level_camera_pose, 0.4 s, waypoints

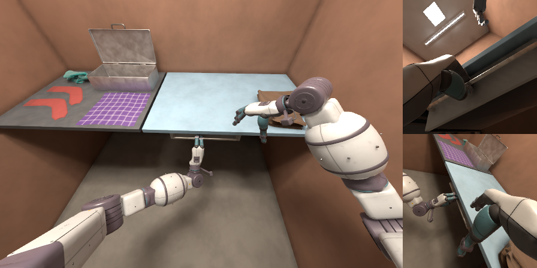R 210 434 405, 0 100 1, -68 -1 73, 119, tips 21 -14 152, 30 130 154, 5 130 155. L -8 646 538, 5 -7 100, 0 100 7, 0, tips 21 -57 150, 27 -68 152, 6 -62 152. Base. Head 3 49. Camera 1406, 0 75 66, 100 0 0
R552609351500600501432499573119t500500500i500500500m500500500 L498661385505493600500600507000t500500500i500500500m500500500 B500500500 E500500

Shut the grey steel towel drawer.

L498661385504493600500600507000t506473485i502519491m500507496
